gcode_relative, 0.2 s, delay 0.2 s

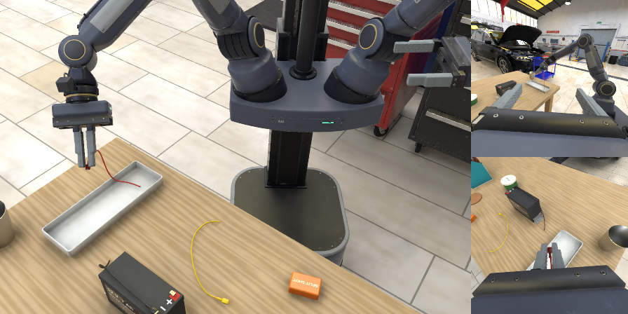R 547 -513 165, 70 11 -71, 15 -99 -1, 9. L 453 121 353, -4 -100 -7, -100 4 0, 110. Camera 1191 -189 779, -74 -2 -68, -3 100 0

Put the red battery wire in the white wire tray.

T1 G91 G1 X20.0 Y-11.4 Z-26.6 A0.0 B0.0 C0.0 S0.3
